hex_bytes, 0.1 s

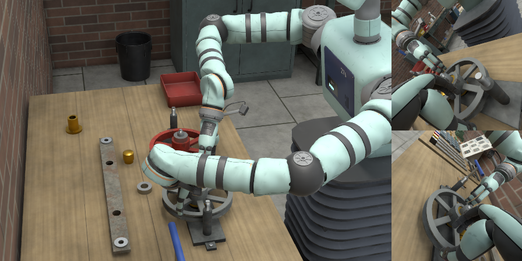R 36 888 1242, 0 100 0, -34 0 -94, 38, tips 13 14 104, 17 65 105, 4 65 105. L -22 891 1083, 0 100 0, -33 0 -94, 54, tips 13 -6 105, 18 -73 106, 4 -73 105. Base. Camera 970, 0 53 85, 100 0 0

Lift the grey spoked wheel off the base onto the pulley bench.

8018058308008008008B77FF8228008007DF8008007D97FE8047FE82B8008008005788017E7800800819800800821800800800800
